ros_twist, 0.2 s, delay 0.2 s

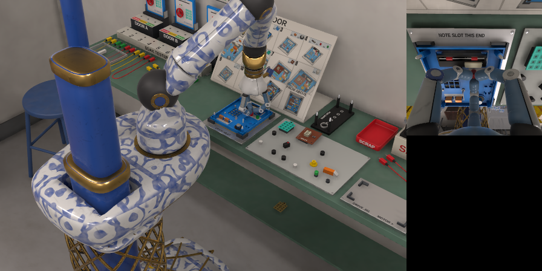R 456 -13 26, 1 0 -100, -49 -87 0, 6, tips 0 -12 133, 9 5 133, -10 6 133. Base. Camera -719 -900 1061, 57 54 -61, 68 -73 -2

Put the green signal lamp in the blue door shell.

twist: {linear: {x: -0.014, y: -0.040, z: 0.058}, angular: {x: 0.00, y: 0.00, z: 0.00}}
gripper: {position: 0.021}
thumb: {thumb_x: 0.000, thumb_y: -0.028, thumb_z: -0.001}
index: {index_x: 0.032, index_y: 0.023, index_z: -0.001}
middle: {middle_x: -0.027, middle_y: 0.018, middle_z: -0.001}
cmd_vel: {linear: {x: 0.000, y: 0.000}, angular: {z: 0.00}}
